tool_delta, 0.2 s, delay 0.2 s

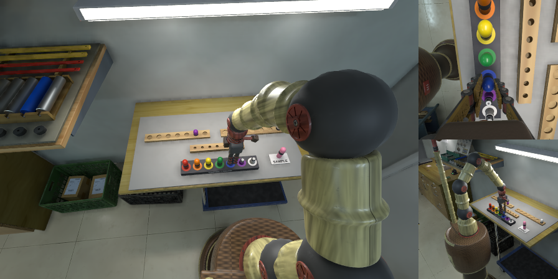R 107 771 406, 0 100 0, -9 0 100, 25. Camera 862, 0 83 56, 100 0 0

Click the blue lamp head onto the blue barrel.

R500500502500500500513
